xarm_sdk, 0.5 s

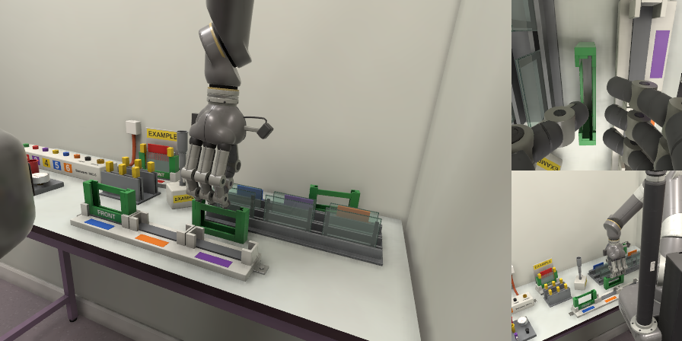R 502 73 102, -4 0 -100, -97 -23 4, 16, tips 0 -21 175, 30 18 178, 0 19 178, -30 19 178. Camera 98 -325 328, 76 58 -30, 62 -78 7
arm.set_servo_cartesian([501.7, 73.1, 102.3, 177.7, 0.4, -76.5])
arm.set_gripper_position(89)
arm.move_thumb(0.0, -20.6, 175.3)
arm.move_index(30.3, 18.5, 177.9)
arm.move_middle(0.0, 18.5, 177.8)
arm.move_ring(-30.3, 18.6, 177.9)

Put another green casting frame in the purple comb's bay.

arm.set_servo_cartesian([502.5, 70.3, 95.8, 178.7, -0.1, -73.9])
arm.set_gripper_position(90)
arm.move_thumb(0.0, -20.8, 175.2)
arm.move_index(30.3, 17.9, 177.8)
arm.move_middle(0.0, 17.8, 177.8)
arm.move_ring(-30.3, 17.9, 177.8)
